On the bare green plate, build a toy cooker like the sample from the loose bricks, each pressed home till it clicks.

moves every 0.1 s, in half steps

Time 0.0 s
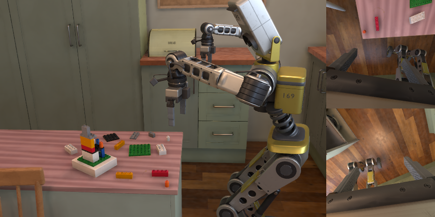C521 R555624715500600500537500593110e624581734 L508625537500600500537500593110e564584492

hold
R500494500 L500494500
R500480500e500482500 L500480500e500482500
R500464500e500464500 L500464500e500464500
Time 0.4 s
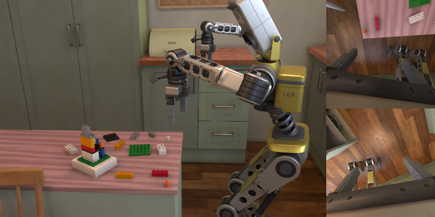C521 R555620715500600500537500593110e624579733 L508621537500600500537500593110e564582493

R500454500e500456500 L500454500e500456500
R500454500e500456500 L500454500e500456500
R500458500e500458500 L500460500e500458500
R500470500e501464502 L500470500e502464499
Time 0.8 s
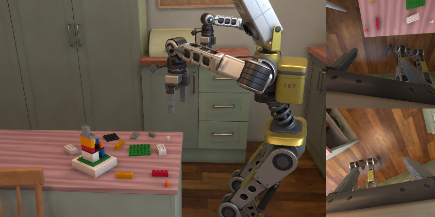C521 R555610715500600500537500593110e624569733 L508612536500600500537500593110e564573493

Re503480501
hold
hold
hold
hold
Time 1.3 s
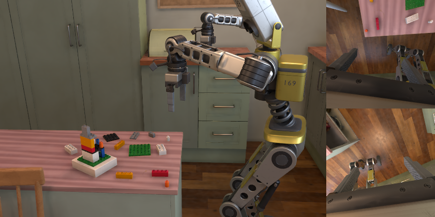C521 R555610715500600500537500593110e624567733 L508611537500600500537500593110e564570492

L496512511500498500500
L492530526500494500493
L484550542500488500500
L479566556500482500493
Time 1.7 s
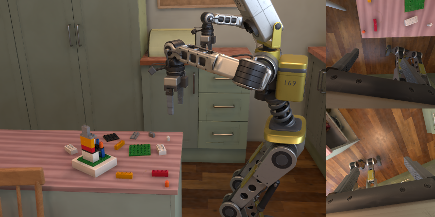C521 R555610715500600500537500593110e624567733 L506617542500600500532500595103e559571494

L478574563500478500500
L477574565500476500493
L475576566501476502500
L474580569501474502495
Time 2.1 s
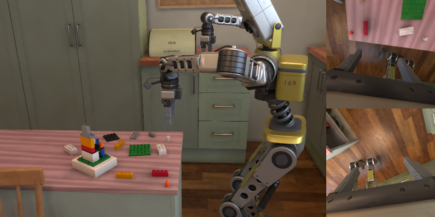C521 R555610715500600500537500593110e624567733 L501634556500600499515501599088e547563503

L474580569503472501500
L474580569503472501500
L474580569501472502500
L476582568501474502500
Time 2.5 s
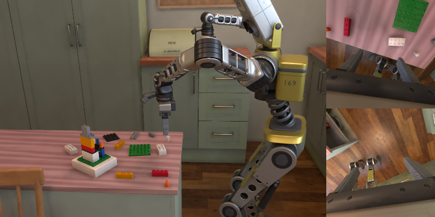C521 R555610715500600500537500593110e624567733 L496652571500600499494501600083e531560521

L476582564503476501500
L478582558503480501500
L485570540501486502500
L492550521501492502500
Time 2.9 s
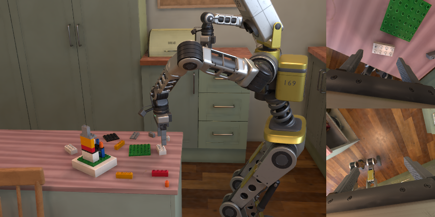C521 R555610715500600500537500593110e624567733 L492668582501600500480500598083e519566537

L495526509501496502500
hold
hold
hold
hold
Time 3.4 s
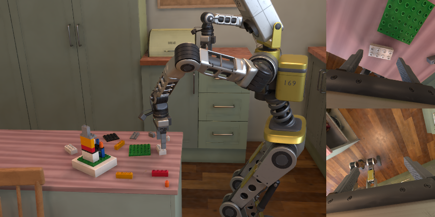C521 R555610715500600500537500593110e624567733 L492673584500600500478500597083e518568539

L499518498
L497534499
L498536501
L498530501
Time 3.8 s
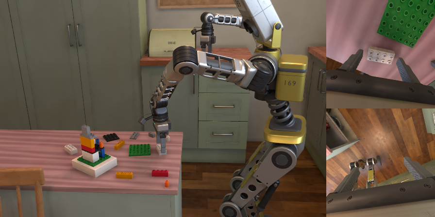C521 R555610715500600500537500593110e624567733 L491679584500600500478500597083e516571541

L500518500
hold
hold
L500500500500500500460
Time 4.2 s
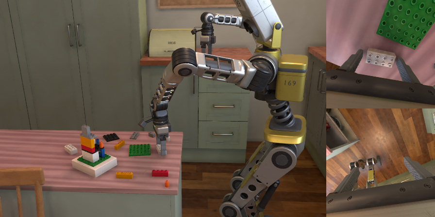C521 R555610715500600500537500593110e624567733 L491681584500600500478500597083e515573542

L500500500500500500460
L500500500500500500460
L500500500500500500490
L500498500500500500490
L500490500500496500490
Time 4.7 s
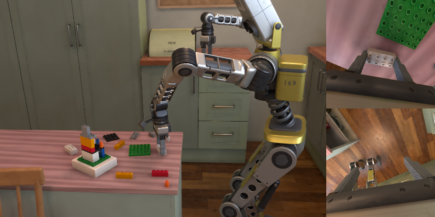C521 R555610715500600500537500593110e624567733 L491681584500600500478500597062e515572542

L499484498500490500500
L499482494500480500500
L499484489500472500500e507498477
L500488487500466500500e507504472
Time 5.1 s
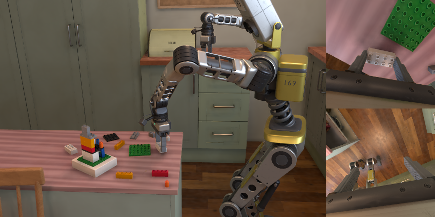C521 R555610715500600500537500593110e624567733 L491677583500600500464500593062e517571539

L499490483500464500500e508496483
L497492484500464500500
L500494485500464500500
L500496485500464500500
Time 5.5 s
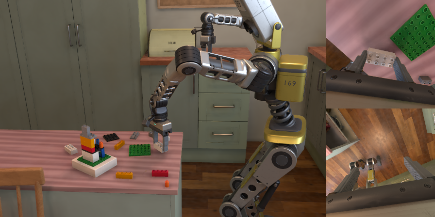C521 R555610715500600500537500593110e624567733 L491675579500600500440500580062e518569536

L498496486500464500500
L499496487500464500500
L500496487500464500500
L500496485500464500500
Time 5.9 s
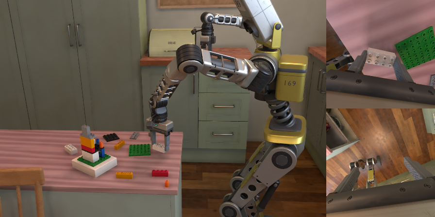C521 R555610715500600500537500593110e624567733 L491675576500600500420500560062e519568535

L500496485500464500500
L500496485500464500500
L498496486500464500500
L498496486500464500500
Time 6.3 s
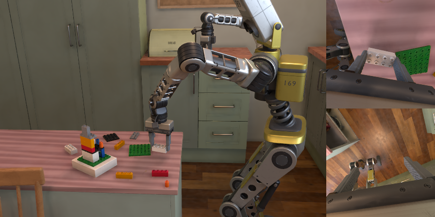C521 R555610715500600500537500593110e624567733 L490674573500600500406500535062e521566533

L498496486500466500500
L499496483500466500500
L500498480500464500500
L499500483500464500500
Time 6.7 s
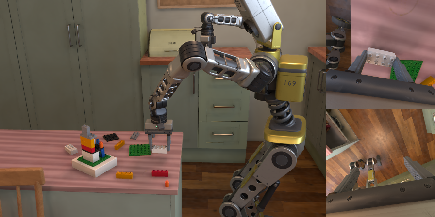C521 R555610715500600500537500593110e624567733 L490673569500600500400500508062e522565531

L499504483500466500500
L499508487498476501500
L499508494498484501500
hold
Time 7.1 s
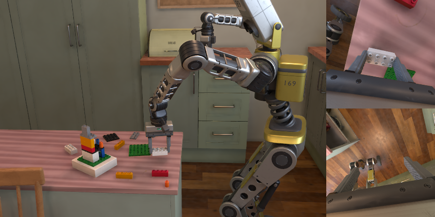C521 R555610715500600500537500593110e624567733 L490674566500600500401500490062e522565532

L500502500
hold
hold
B501500500
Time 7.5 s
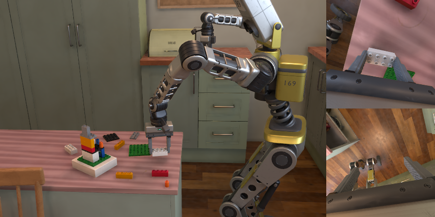C521 R555610715500600500537500593110e624567733 L490675566499600500401499488062e522565532

B510500496
B525500490
B538499485
B544499483
